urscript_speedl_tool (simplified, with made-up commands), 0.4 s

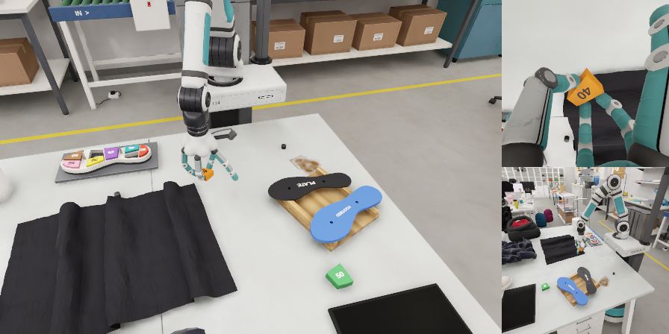R -139 652 724, 1 100 -1, -62 0 -78, 32, tips 0 -25 147, 104 -34 136, 14 19 147, -14 19 147, -104 -34 136. Base. Camera 765, 1 66 75, 100 -2 0

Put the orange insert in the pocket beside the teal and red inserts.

speedl(in_tool([-0.322, 0.046, 0.000, 0.01, 0.00, -0.75]), a=5)
rq_move(228)
set_thumb([0.000, 0.000, 0.000])
set_index([0.000, 0.000, 0.000])
set_middle([0.000, 0.000, 0.000])
set_ring([0.000, 0.000, 0.000])
set_little([0.000, 0.000, 0.000])
set_base([0.000, 0.000, 0.000])
